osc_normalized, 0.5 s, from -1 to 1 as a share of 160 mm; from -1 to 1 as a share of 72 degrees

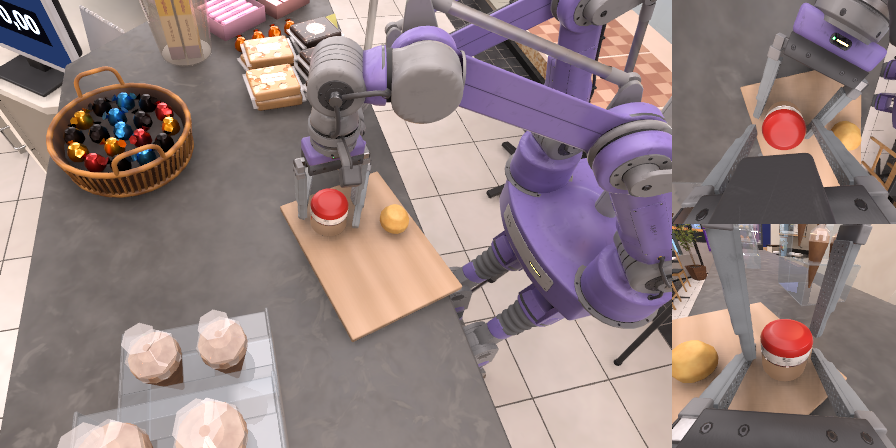R 551 30 30, 35 85 -39, 92 -38 -1, 80. L 552 29 65, 0 1 -100, -99 -13 0, 80. Camera 665 445 616, -17 -55 -82, -97 22 5

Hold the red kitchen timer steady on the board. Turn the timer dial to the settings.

[-0.106, -0.264, 0.085, 0.000, 0.000, 0.000, -1.00, -0.109, 0.031, 0.291, 0.000, 0.000, 0.000, -1.00]
